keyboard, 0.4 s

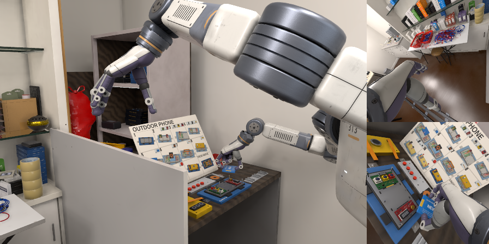R 197 435 1181, 0 100 0, -94 0 33, 31, tips 15 16 112, 15 78 113, 7 45 63, -10 42 56, -22 42 51. L -128 86 623, 0 100 0, 100 0 1, 96, tips 15 12 123, 21 -106 124, 4 -106 125, -13 -107 122, -28 -104 102. Base. Camera 1311, 0 18 98, 100 1 0

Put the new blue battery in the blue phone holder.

R> a22 f6 s61 e15 x15
